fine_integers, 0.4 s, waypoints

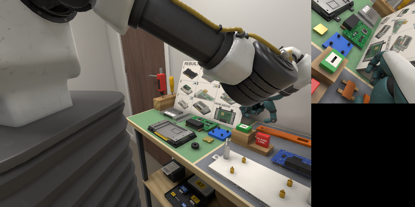R 430 -516 68, 0 1 -100, 50 86 1, 32, tips 16 15 108, 16 79 109, 6 43 75, -10 40 66, -22 39 59. Base. Camera -202 -371 356, 87 38 -32, 37 -93 -9
43011,-51570,6821,-8175,-30306,-103,3161,1581,1454,10842,1574,7887,10929,595,4342,7475,-975,3999,6577,-2157,3910,5924,0,0,0

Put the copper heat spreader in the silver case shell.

43124,-51592,3639,-8186,-30332,-29,3175,1587,1442,10837,1593,7915,10915,598,4321,7413,-979,4005,6563,-2092,3899,5951,-11,10,0
